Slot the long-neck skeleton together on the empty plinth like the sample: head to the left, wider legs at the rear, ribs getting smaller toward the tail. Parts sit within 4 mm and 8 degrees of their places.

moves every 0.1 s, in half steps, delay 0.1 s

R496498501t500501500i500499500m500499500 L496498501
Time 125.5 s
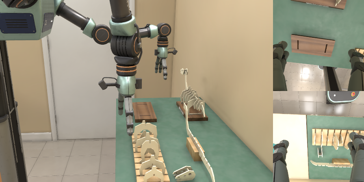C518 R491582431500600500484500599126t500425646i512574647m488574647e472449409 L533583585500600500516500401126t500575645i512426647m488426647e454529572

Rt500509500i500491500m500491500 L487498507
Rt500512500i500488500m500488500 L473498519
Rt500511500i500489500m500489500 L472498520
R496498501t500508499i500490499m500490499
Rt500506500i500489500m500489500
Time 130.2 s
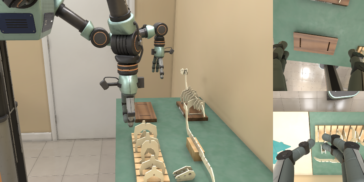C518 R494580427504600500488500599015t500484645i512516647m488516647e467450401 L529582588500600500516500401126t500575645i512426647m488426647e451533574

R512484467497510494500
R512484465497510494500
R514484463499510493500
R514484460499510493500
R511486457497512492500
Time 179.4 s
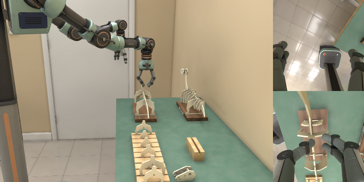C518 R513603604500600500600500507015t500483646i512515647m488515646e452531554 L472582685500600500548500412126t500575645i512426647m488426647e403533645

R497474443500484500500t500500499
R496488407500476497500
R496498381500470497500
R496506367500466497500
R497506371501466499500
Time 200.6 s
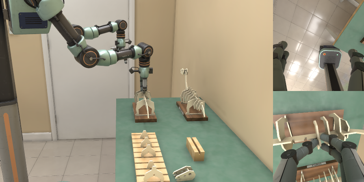C518 R510606589501598519495481598006t500490646i512512647m488512646e440550537 L472582685500600500548500412126t500575645i512426647m488426647e403533645

R500468500493570507500t500495500m500502500
R507476501490596510500
R517482503489610511500
R518492504489612511500
R516496504490612510500
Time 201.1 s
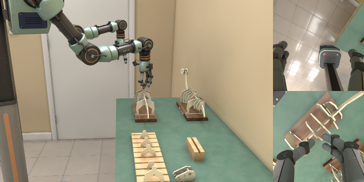C518 R512600590504599510565490575015t500483646i512515647m488515646e442548540 L472582685500600500548500412126t500575645i512426647m488426647e403533645

R510498501490610510500
R504498499492598509500
R500504497494560506500
R497510497499522501500
R496512499
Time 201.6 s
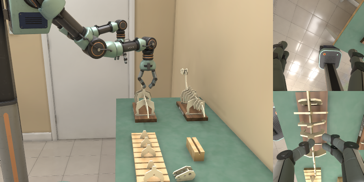C518 R514602590500600500600500507015t500483646i512515647m488515646e448541545 L472582685500600500548500412126t500575645i512426647m488426647e403533645

R496512499
R497514497500500500500
R497514497
hold
hold
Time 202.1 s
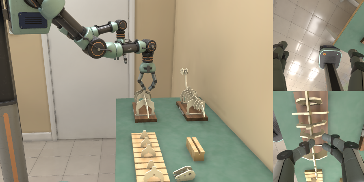C518 R514605590500600500600500506014t500484645i512515647m488515646e448541545 L472582685500600500548500412126t500575645i512426647m488426647e403533645

Rt500498501
hold
R497500497
R497484497
R497470492500498500500t500498501
R497468469501490499500t500499500
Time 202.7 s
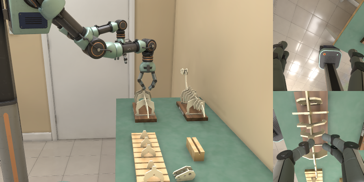C518 R514603590500600500600500507015t500483646i512515647m488515646e448541545 L472582685500600500548500412126t500575645i512426647m488426647e403533645

R495478439501482499500t500501500
R495494405500474497500
R495506383500466497500
R495514369500462497500
R496514370500462497500
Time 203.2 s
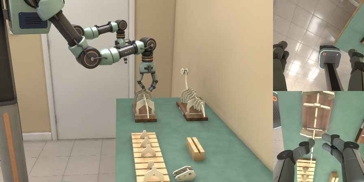C518 R514600568503600501596497529015t500483646i512515647m488515646e443551532 L472582685500600500548500412126t500575645i512426647m488426647e403533645

R495516371501462499500
R495516371501462499500
R495516371500462497500
R495514371500462497500
R495514371501462499500
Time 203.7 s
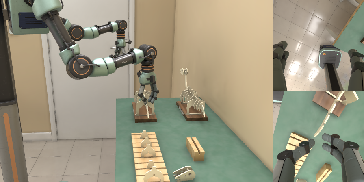C518 R513605534504600503579495560015t500484646i512515647m488515646e440556500 L472582684500600500548500412126t500575645i512426647m488426647e403533645

R495516371501462499500
R495516374501462499500
R495516371501462499500
R495516374504464499500
R495516371504462499500
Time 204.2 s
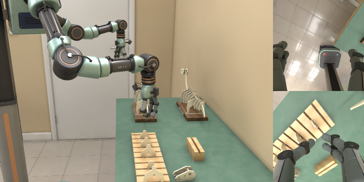C518 R513610499504600506553493584015t500484646i512515647m488515646e437545467 L472582684500600500548500412126t500575645i512426647m488426647e403533645

R493514378503464497500
R495512391501468499500
R495508417501476499500
R495504445501484499500
R496500473500490500500
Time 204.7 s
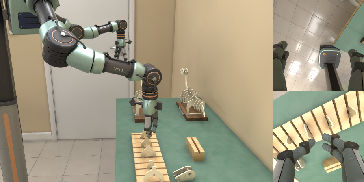C518 R512614471503599510528490595015t500484646i512515647m488515646e437529450 L472582684500600500548500412126t500575645i512426647m488426647e403533645

hold
hold
hold
hold
R496498501
R494498503
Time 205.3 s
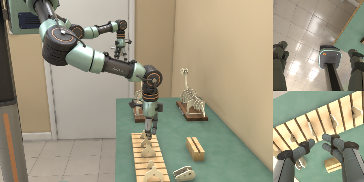C518 R512614469503599510525490596015t500484646i512515647m488515646e437528449 L472582684500600500548500412126t500575645i512426647m488426647e403533645

hold
hold
hold
B498496501
B493486502
B488474503
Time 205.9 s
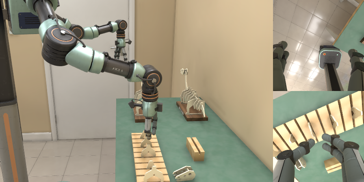C518 R512614469503599510525490596015t500484646i512515647m488515646e437528448 L472583684500600500548500412126t500575645i512426647m488426647e403533645

B486471503
B490479502
R499500496
hold
hold
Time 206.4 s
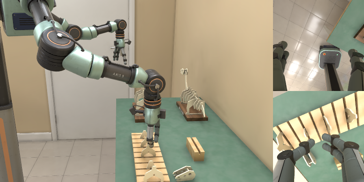C518 R513615455503599511524489596015t500484646i512515647m488515646e438528437 L472581670500600501549501413126t500575645i512426647m488426647e403533633

hold
hold
hold
hold
hold
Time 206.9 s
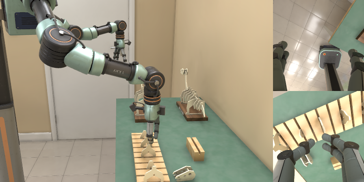C518 R513614460503600510524490597015t500484646i512515647m488515646e438528438 L471582674500600500549500413126t500575645i512426647m488426647e403533634

hold
hold
R497494477500492500500 L496500504
R497494441501482499500
R496494404503474500500
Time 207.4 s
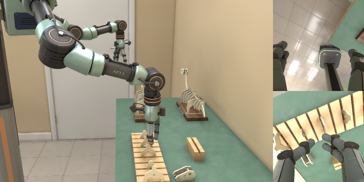C518 R514614457502600510522490597015t500484646i512515647m488515646e439527437 L471583674500600500549500413126t500575645i512426647m488426647e403533634

R496494384503468500500
R499500390501468499500
R501514414501472499500
R497534449500482500500
R496550479
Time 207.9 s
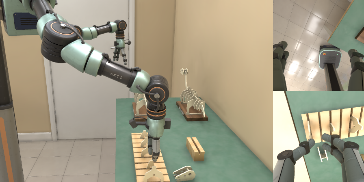C518 R514615431500599513497487599015t500484646i512515647m488515646e442523437 L471582673500600500549500413126t500575645i512426647m488426647e403533634

R497546494 L497498500
R497534500499498499500
R496516501
R496502501
hold
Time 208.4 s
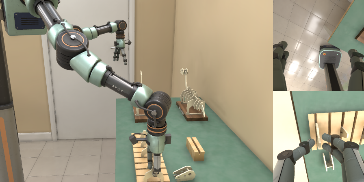C518 R514625428499599513493487599015t500484646i512515647m488515646e447530446 L472582673500600500549500413126t500575645i512426647m488426647e403533634

hold
R497498503t500505499i500495499m500496500
R496498504t500506499i500494499
Rt500506500i500494500m500496500
Rt500505500i500496500m500495500
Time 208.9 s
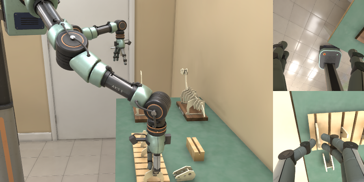C518 R514625428499599512493488599008t500487645i512512646m488513646e447531446 L472582673500600500549500413126t500575645i512426647m488426647e403533634

Rt500504500i500496500
Rt500501500i500499500m500495500
Rt500501500m500499500
R497494500t500509496i500493497m500494497
R497478500t500517491i500488494m500489494
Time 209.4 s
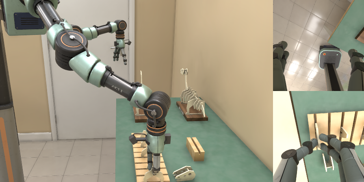C518 R514625428499599512493488599002t500490646i512509647m488509647e447530446 L472582673500600500549500413126t500575645i512426647m488426647e403533634

R499460504t500521488i500484492m500485492
R497446523
R496440550500502500500
R495440582
R494446609
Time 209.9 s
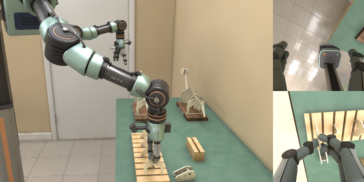C518 R514615433500599512493488599000t500493645i512508646m488508646e442524437 L472582673500600500549500413126t500575645i512426647m488426647e403533634

R494450626
R496454630
R497462629
R497470629
R497476632
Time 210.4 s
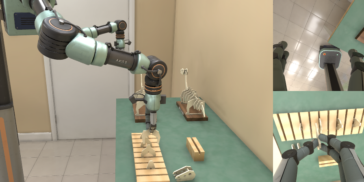C518 R513603465499599511494489599000t500493645i512508646m488508646e440521434 L472582673500600500549500413126t500575645i512426647m488426647e403533634

R496480633
R496480633
R497480632
R496482630
R496482633
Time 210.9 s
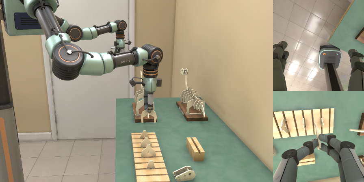C518 R512598500499599512494488599000t500493645i512508646m488508646e442543455 L472582673500600500549500413126t500575645i512426647m488426647e403533633

R494480629
R494482629
R496484630
R496484630501498499500
R496488630
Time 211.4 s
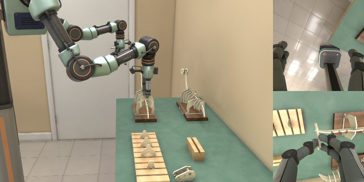C518 R511594535499599512494488599000t500493645i512508646m488508646e443555491 L472582673500600500549500413126t500575645i512426647m488426647e403533633

R496494627
R497500632
R497508626
R495524610
R497538589
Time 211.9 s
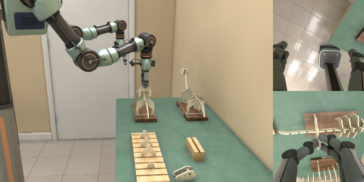C518 R510594570499599512493488599000t500493645i512508646m488508646e443550523 L471582673500600500549500413126t500575645i512426647m488426647e403533633

R498542551
R497536517
R497522500
hold
hold
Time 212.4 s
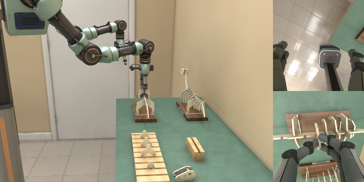C518 R510603583500599512493488599000t500493645i512508646m488508646e443546531 L471582673500600500549500413126t500575645i512426647m488426647e403533633

hold
hold
hold
R500498494
hold
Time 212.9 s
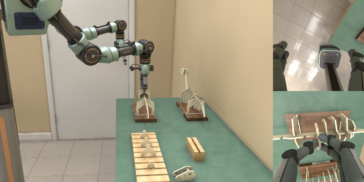C518 R510603583500599512493488599000t500493645i512508646m488508646e443546531 L471582674500600500549500413126t500575645i512426647m488426647e403533633

R500498494
hold
hold
hold
R496504499503502497500
R494510497506502497500
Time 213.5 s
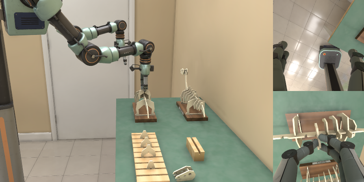C518 R510603583500599512493488599000t500493645i512508646m488508646e444546531 L471582673500600500549500413126t500575645i512426647m488426647e403533633

R494518497506500497500
R499518496
R497518497
R499516499
hold
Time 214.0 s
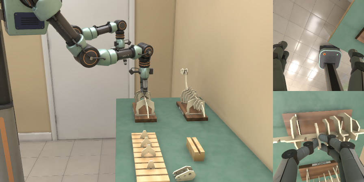C518 R510607582502599516493485599000t500493645i512508646m488508646e442548529 L471582673500600500549500413126t500575645i512426647m488426647e403533633

hold
hold
Rt500514493i500488495m500489495
Rt500505498i500496499m500496499
R499498499t500499500i500501500m500501500
R499494499t500498500i500502500m500502500
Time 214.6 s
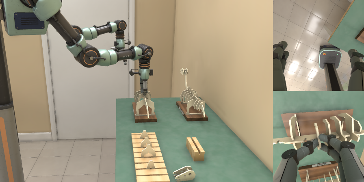C518 R510609582502599516493485599000t500492645i512508646m488509646e442548529 L471582673500600500549500413126t500575645i512426647m488426647e403533633

R497484497t500497500i500503500m500503500
R497472500500506500500t500496500i500504500m500504500
R497464500497536503500t500494500i500505500m500504500
R500466500494572506500m500504500
R508474500493598510500
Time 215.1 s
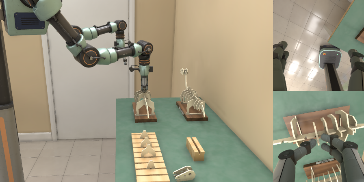C518 R510603582503599514512486598011t500486645i512514646m488513646e441548530 L471582673500600500549500413126t500575645i512426647m488426647e403533633

R516486501493608510500
R518492501493614510500
R516496501492614509500t500499500
R510498501492612509500
R504498499494602509500
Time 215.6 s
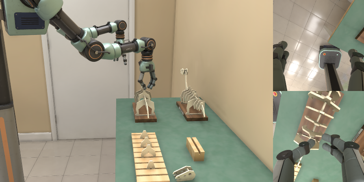C518 R514601583503600503590496544015t500484645i512515647m488515646e446542535 L472582673500600500549500413126t500575645i512426647m488426647e403533633

R500504497497566506500
R497510497
R497512497
R497512497
R497516497
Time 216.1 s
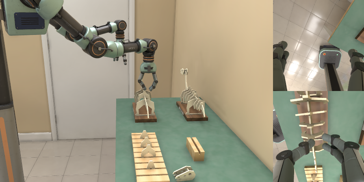C518 R515603583500600500600500506014t500484645i512515647m488515646e450539536 L471582673500600500549500413126t500575645i512426647m488426647e403533633

R496516499t500499501
hold
hold
hold
R497484497t500498501
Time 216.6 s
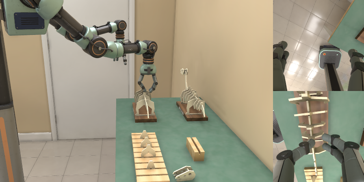C518 R514605583500600500600500506014t500484645i512515647m488515646e450539536 L471582673500600500549500413126t500575645i512426647m488426647e403533633

R497468492499498499500
R498466467500488497500t500500501
R494480435501476499500t500501500
R492496400501462499500
R493508378500454497500
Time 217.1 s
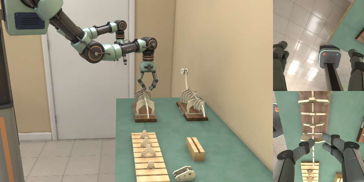C518 R514600574501600501598499519015t500483646i512515647m488515646e447544532 L471583674500600500549500413126t500575645i512426647m488426647e403533633

R492516369501450496500
R492518366501448496500
R492518366501448496500
R492516369501450499500
R493516370501450499500
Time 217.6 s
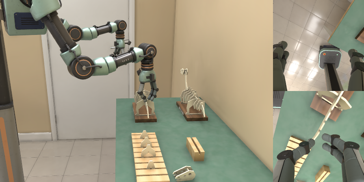C518 R513604539504600503579495561015t500484646i512515647m488515646e440556504 L471582673500600500549500413126t500575645i512426647m488426647e403533633

R493518367503448497500
R492518369503450497500
R492518366503450497500
R492516371504450499500
R490516367504448499500
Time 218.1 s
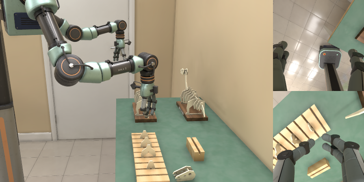C518 R512609504504600507543492590015t500484646i512515647m488515646e438552468 L471582673500600500549500413126t500575645i512426647m488426647e403533633

R492516369504450499500
R492518371503450500500
R493522390503456500500
R494528410503464500500
R495542445501478499500
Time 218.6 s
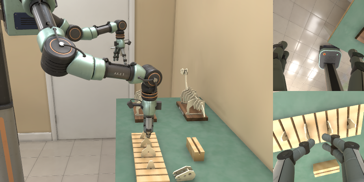C518 R511615471500599512501488599015t500484646i512515647m488515646e437535443 L472582673500600500549500413126t500575645i512426647m488426647e403533634

R496550476500490500500
R496544496500496500500
R496532501
R496516501499500499500
hold
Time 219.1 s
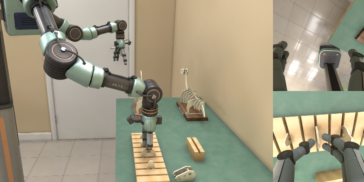C518 R510626466499599513493487599015t500484646i512515647m488515646e437538447 L472582673500600500549500413126t500575645i512426647m488426647e403533634

hold
hold
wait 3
R497496503
hold
hold
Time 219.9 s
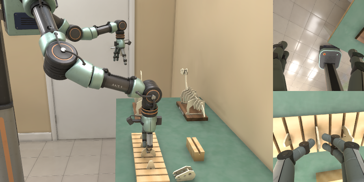C518 R510626466499599512493488599015t500484646i512515647m488515646e437539447 L472582673500600500549500413126t500575645i512426647m488426647e403533633

hold
R499498501t500506500i500495500m500496500
R501498501
Rt500506500i500495500m500496500
Rt500506500i500495500m500496500
Rt500506500i500495500m500496500
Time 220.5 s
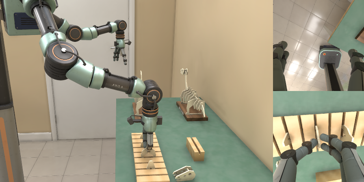C518 R511627466499599512493488599004t500490646i512510647m488512646e438539448 L472582673500600500549500413126t500575645i512426647m488426647e403533633

Rt500501500i500498500m500496500
Rt500502499i500498499m500499500
R499494501t500510495i500492496m500494497
R499480501t500518491i500487494m500489495
R499462504t500522487i500483492m500485492
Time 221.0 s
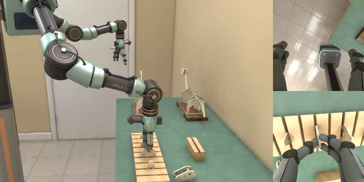C518 R511626467499599512494488599000t500492646i512509647m488509646e438539447 L472582673500600500549500413126t500575645i512426647m488426647e403533633

R496444518t500521488m500485493
R496430538
R498424568
R499428595
R500444612
